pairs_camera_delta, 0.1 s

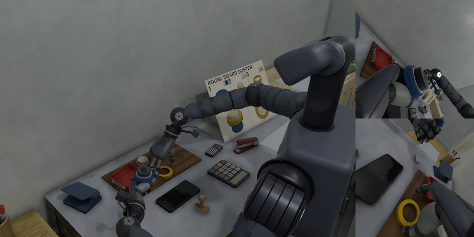R -57 202 1409, -2 86 52, -67 37 -64, 80, tips 15 1 124, 24 92 125, 6 99 125, -10 41 65, -22 40 58. L -74 184 1186, 72 -50 47, 64 25 -72, 0, tips 16 -46 120, 23 -55 122, 6 -46 122, -10 -43 55, -22 -42 51. Camera 1678, 1 -86 -50

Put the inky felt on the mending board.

R: position x=-1 y=-29 z=-34 rotation rx=-5.6 ry=+6.1 rz=+4.3 grip=-3 thumb thumb_x=+0 thumb_y=+0 thumb_z=+0 index index_x=+0 index_y=+0 index_z=+0 middle middle_x=+0 middle_y=-5 middle_z=+0 ring ring_x=+0 ring_y=+0 ring_z=+1 little little_x=+0 little_y=+0 little_z=+0 | L: position x=+1 y=+0 z=+0 rotation rx=+0.0 ry=+0.0 rz=+0.1 thumb thumb_x=-8 thumb_y=-12 thumb_z=-5 index index_x=-2 index_y=+7 index_z=-2 middle middle_x=+0 middle_y=+0 middle_z=+1 ring ring_x=+0 ring_y=+0 ring_z=+0 little little_x=+1 little_y=+0 little_z=+0
